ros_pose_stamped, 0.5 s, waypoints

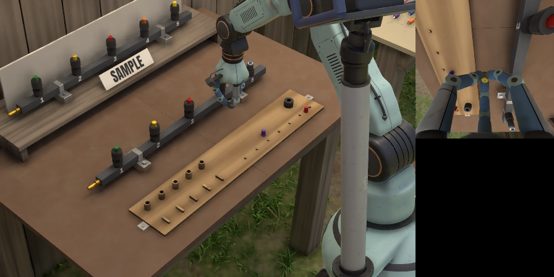R 485 -86 893, 0 1 -100, 85 -52 -1, 7, tips 0 -11 146, 11 6 146, -10 5 146. Base. Camera -495 1148 2109, 49 -57 -65, -75 -66 2
pose: {position: {x: 0.4851, y: -0.0860, z: 0.8925}, orientation: {x: -0.873, y: -0.488, z: -0.001, w: 0.006}}
gripper: {position: 0.0069}
thumb: {thumb_x: 0.0000, thumb_y: -0.0114, thumb_z: 0.1457}
index: {index_x: 0.0105, index_y: 0.0058, index_z: 0.1462}
middle: {middle_x: -0.0097, middle_y: 0.0053, middle_z: 0.1461}
base: {forward: 0.0000, left: 0.0000, turn_left: 0.000}

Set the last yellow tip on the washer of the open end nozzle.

pose: {position: {x: 0.5494, y: -0.2376, z: 0.9341}, orientation: {x: -0.731, y: -0.683, z: -0.002, w: 0.000}}
gripper: {position: 0.0000}
thumb: {thumb_x: 0.0000, thumb_y: -0.0020, thumb_z: 0.1406}
index: {index_x: -0.0027, index_y: -0.0016, index_z: 0.1380}
middle: {middle_x: 0.0033, middle_y: -0.0019, middle_z: 0.1378}
base: {forward: 0.0002, left: 0.0000, turn_left: 0.000}
